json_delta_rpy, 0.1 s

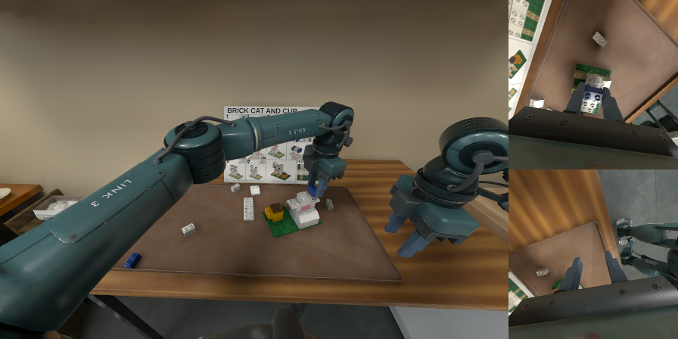R 360 -242 132, 0 0 -100, -100 0 0, 42. L 515 -104 111, 0 0 -100, -89 -46 0, 31. Base. Camera 116 14 441, 81 13 -57, 16 -99 0

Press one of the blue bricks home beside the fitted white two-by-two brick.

{"left": {"position": {"x": -0.1, "y": 0.8, "z": -5.3}, "grip": 0.00}}
